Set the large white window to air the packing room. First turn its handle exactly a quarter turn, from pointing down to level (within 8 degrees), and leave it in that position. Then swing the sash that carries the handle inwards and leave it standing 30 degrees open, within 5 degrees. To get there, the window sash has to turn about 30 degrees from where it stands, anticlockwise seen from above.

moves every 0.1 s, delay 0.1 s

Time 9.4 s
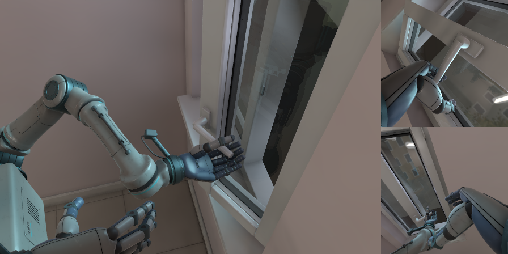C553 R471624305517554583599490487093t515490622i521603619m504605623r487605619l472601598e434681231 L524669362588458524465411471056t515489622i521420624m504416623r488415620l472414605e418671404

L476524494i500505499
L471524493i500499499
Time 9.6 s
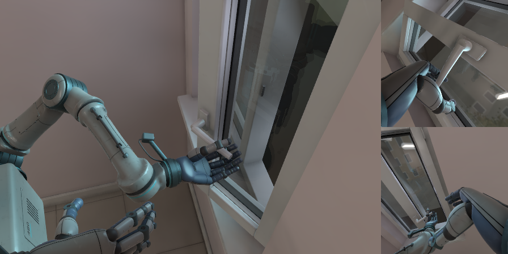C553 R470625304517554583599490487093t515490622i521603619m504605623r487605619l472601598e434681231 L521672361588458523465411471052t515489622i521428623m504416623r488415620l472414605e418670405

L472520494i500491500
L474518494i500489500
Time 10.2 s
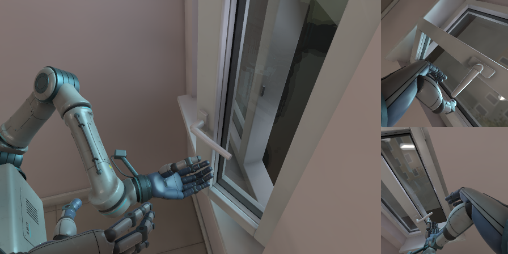C553 R470624304517554583599489487093t515490622i521603619m504605623r487605619l472601598e434681231 L505682357588459524466411471057t515489622i521417623m504416623r488415620l472414605e413667408

L501501500500500501500
hold
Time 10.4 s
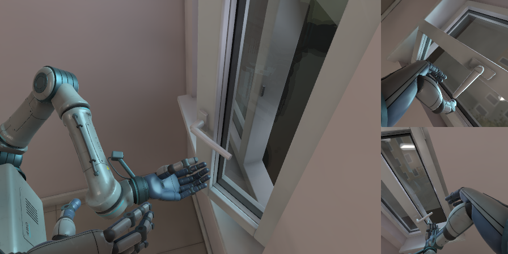C553 R470624304517554583599489487093t515490622i521603619m504605623r487605619l472601598e434681231 L504682357588459524466410471058t515489622i521416623m504416623r488415620l472414605e413667408

hold
hold
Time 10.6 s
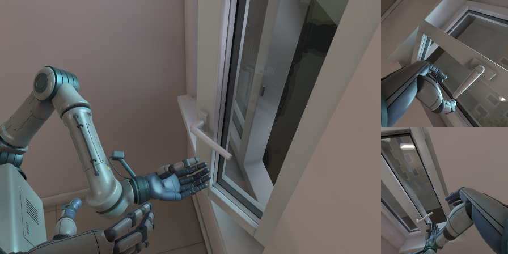C553 R470624304517554583599489487093t515490622i521603619m504605623r487605619l472601598e434681231 L504682357588460524467410471058t515489622i521416623m504416623r488415620l472414605e413667408

hold
hold
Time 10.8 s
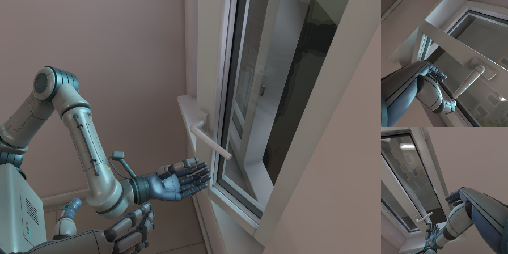C553 R470624304517554583599489487093t515490622i521603619m504605623r487605619l472601598e434681231 L504682357588460524467410471058t515489622i521416623m504416623r488415620l472414605e413667408

hold
hold
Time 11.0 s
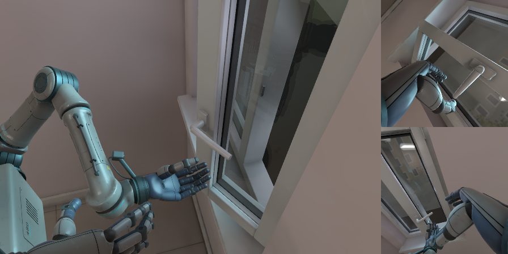C553 R470624304517554583599489487093t515490622i521603619m504605623r487605619l472601598e434681231 L504682357588460524467410471058t515489622i521416623m504416623r488415620l472414605e413667408

hold
hold
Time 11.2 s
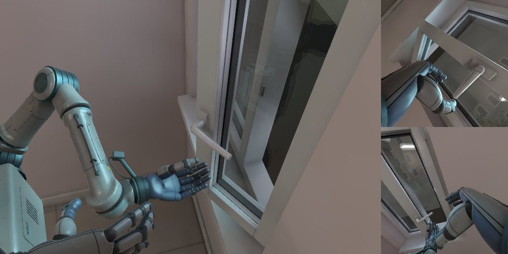C553 R470624304517554583599489487093t515490622i521603619m504605623r487605619l472601598e434681231 L504682357588460524467410471058t515489622i521416623m504416623r488415620l472414605e413667408

done
